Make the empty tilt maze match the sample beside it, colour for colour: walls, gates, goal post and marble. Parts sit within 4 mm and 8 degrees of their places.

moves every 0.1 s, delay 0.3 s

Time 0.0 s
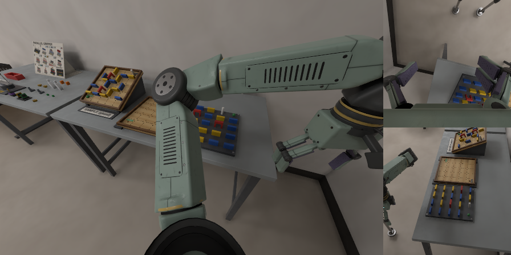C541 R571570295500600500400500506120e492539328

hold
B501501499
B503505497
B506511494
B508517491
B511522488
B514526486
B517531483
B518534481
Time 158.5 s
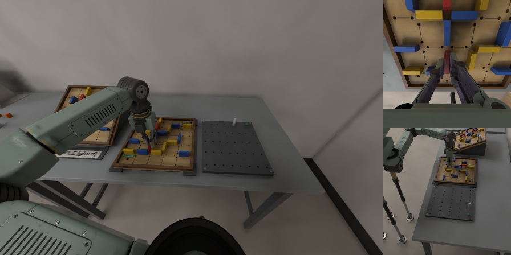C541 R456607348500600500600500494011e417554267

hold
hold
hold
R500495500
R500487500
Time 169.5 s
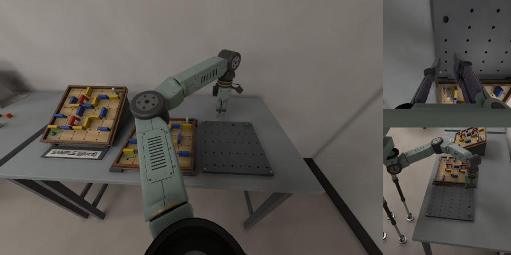C541 R540597389500600500494500400029e475554330

R550506499
R546513499
R535519499
R520522500
R508518500
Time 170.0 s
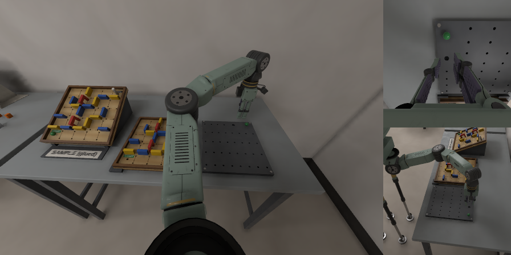C541 R567598388500600500494500400029e497554334

R502509500
hold
hold
hold
R500505500
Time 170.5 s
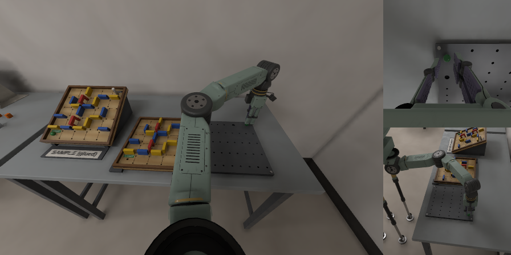C541 R578607388500600500494500400029e505559335

R500510500
R500514500
R500514500
R500511500
R500507500
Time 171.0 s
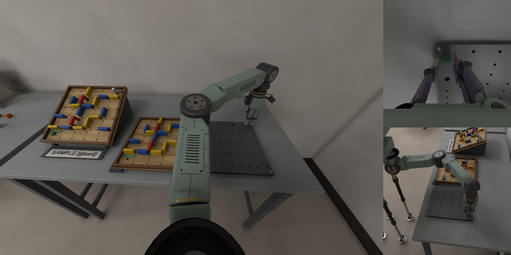C541 R577609388500600500494500400029e505560335

hold
hold
R500500500500500500470
hold
hold
hold
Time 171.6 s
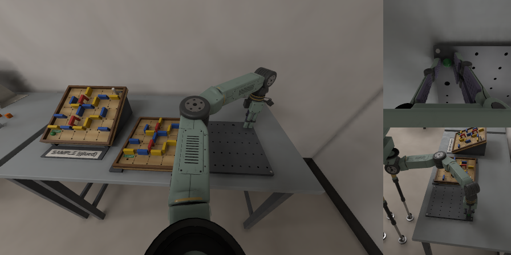C541 R577613388500600500494500400029e504562336

hold
hold
hold
hold
R500499500
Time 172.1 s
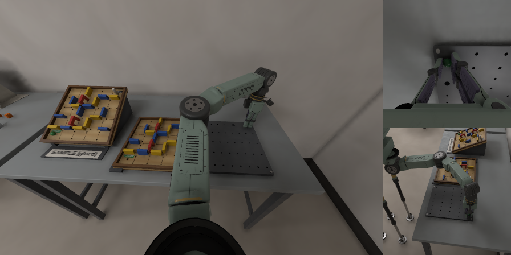C541 R577613388500600500494500400018e504562336

R499493500
R499485500500499500500
R496476499500496500500
R490471496500493500500
R477471491500490500500
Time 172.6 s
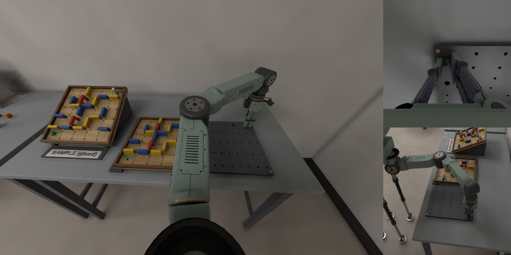C541 R577612388500600500494500400017e504561336

R465477487499487500500
R455486483499486500500
R450494481499486500500
R448499480499485500500
R447500480499485500500
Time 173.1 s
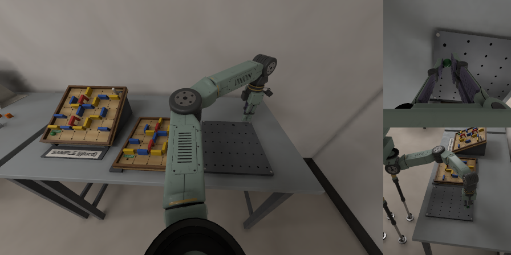C541 R569599385500600501508501400017e495554334

R448500480499486500500
R449500480499486500500
R448501480499485500500
R447501480498485500500
R447500480498486500500e458503470
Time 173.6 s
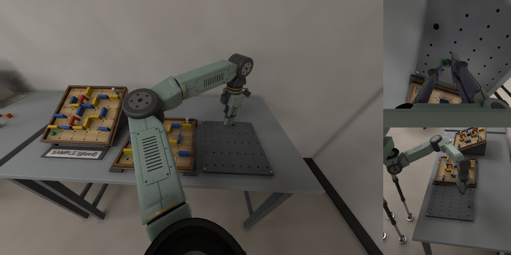C541 R542597375501600502534501406017e467551326

R447500480499486501500
R447500479499485501500
R448500479499485500500
R448501480499486500500
R447501480499486500500
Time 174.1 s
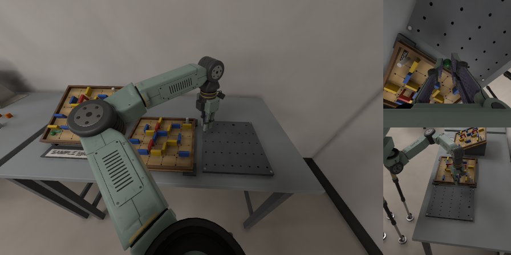C541 R515597365501600501557500418017e443551310

R447500480500485500500
R448500480500485500500
R448500480499486501500
R448500481499486501500
R449500481500486501500
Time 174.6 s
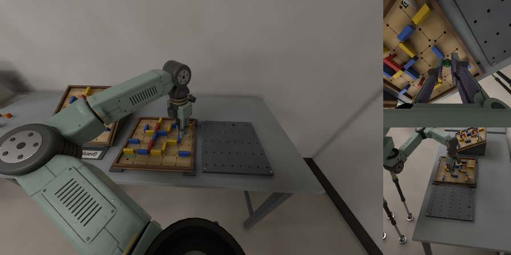C541 R488597354501600501576500435017e426552289

R449500480500486500500
R447500479499485500500
R449501480499486500500e494497460
R450503481500486501500e499489461
R454504483500486501500e500492466
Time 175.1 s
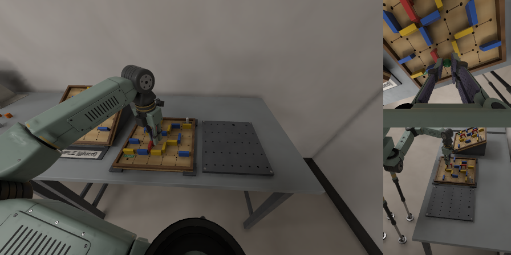C541 R461597344500600501590500457017e417554266

R464509486500486500500
R474515490500486500500
R485517495500488501500
R494515498500492501500
R499509500500496501500
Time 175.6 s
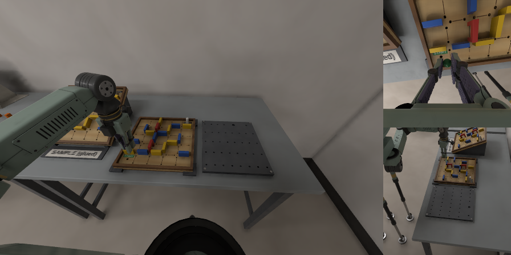C541 R437599335501600501598500481017e415553248

hold
hold
hold
R500507500500500499500
R500513500
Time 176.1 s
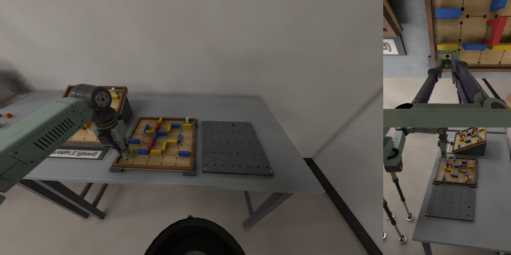C541 R433606333499600501600501494017e415555245

R500515500
R500513500
R500510500
R500507500
R500504500
hold
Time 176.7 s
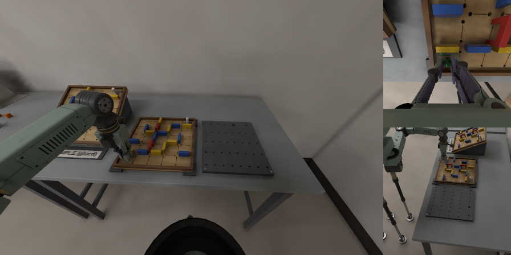C541 R433611333500600501600500494017e414558245

hold
R500500500500500500510
R500500500500500500508
hold
hold
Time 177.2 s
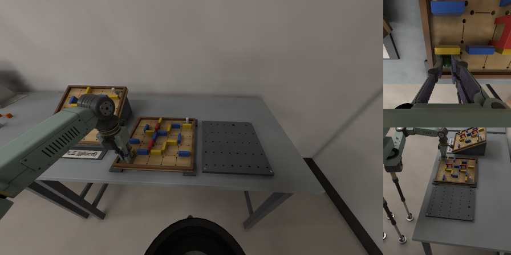C541 R433613333500600501600500494017e414559245

R500496500
R500490500
R500480500
R500471500
R500465499500500500534
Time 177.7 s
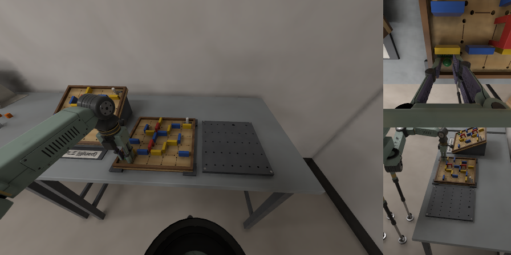C541 R433612333500600501600500494025e414559245

R500462497
R499462493
R499463488
R499468485
R500476485
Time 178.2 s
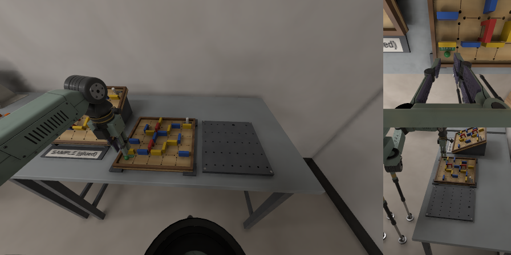C541 R433597333500600501600500494031e416551245

R499485488499500500500
hold
hold
hold
hold
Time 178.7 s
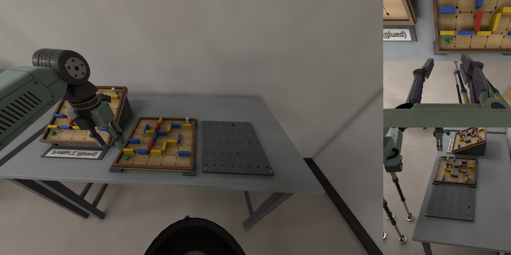C541 R432583326500600501600500494059e418545240

hold
hold
hold
hold
hold
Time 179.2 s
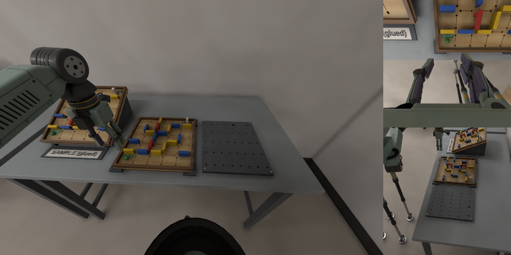C541 R432583326500600500600500494059e418545240

hold
hold
hold
hold
hold
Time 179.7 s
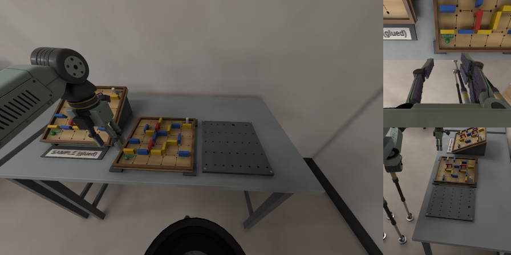C541 R432583326500600500600500494059e418545240

done
